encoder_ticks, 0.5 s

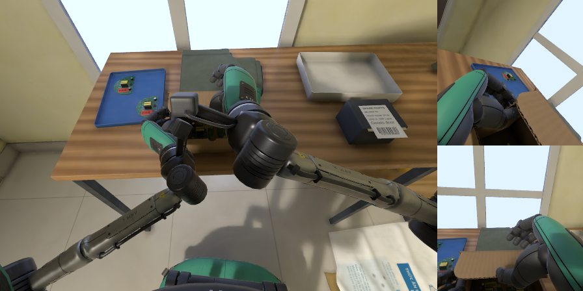R joints 51 28 -68 134 -13 -83 101, 455 59 987, 51 53 -68, 86 -26 43, 50, tips 15 14 124, 21 79 126, 4 79 125, -12 80 121, -27 82 109. L joints 11 28 -46 126 -58 -91 152, 478 167 903, 96 -8 -27, -11 -99 -6, 0, tips 15 -40 124, 21 -54 125, 4 -54 125, -13 -51 121, -28 -51 109. Torso joints 226. Base. Head 6 47. Camera 140 8 1265, 56 7 -82, 10 -99 -1
2631,2372,1271,3570,1905,1108,3197,50,15,14,124,21,79,126,4,79,125,-12,80,121,-27,82,109,2172,2372,1519,3479,1392,1015,3782,0,15,-40,124,21,-54,125,4,-54,125,-13,-51,121,-28,-51,109,226,0,0,2048,2114,2583

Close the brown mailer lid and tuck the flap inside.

2606,2382,1220,3560,1827,1126,3196,50,15,14,124,21,79,126,4,79,125,-12,80,121,-27,82,109,2147,2460,1539,3534,1459,1101,3790,5,16,-36,125,21,-59,126,4,-57,126,-13,-55,121,-28,-55,109,226,0,0,2048,2114,2583
